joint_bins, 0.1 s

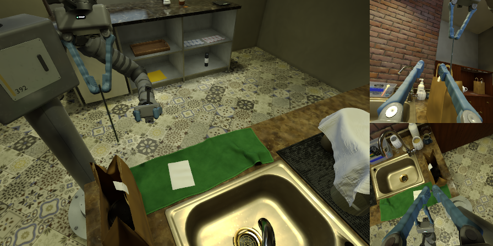R joints 133 4 -105 83 -119 126 72, 532 -23 450, 35 -37 -86, -73 -68 -1, 6. L joints 18 40 -42 111 -134 -33 14, 542 90 288, 56 -61 55, -74 -67 0, 40. Camera 889 -241 684, -38 62 -69, 86 51 -2

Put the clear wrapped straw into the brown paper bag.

129 135 126 128 129 127 122 16 132 131 127 121 129 122 136 83
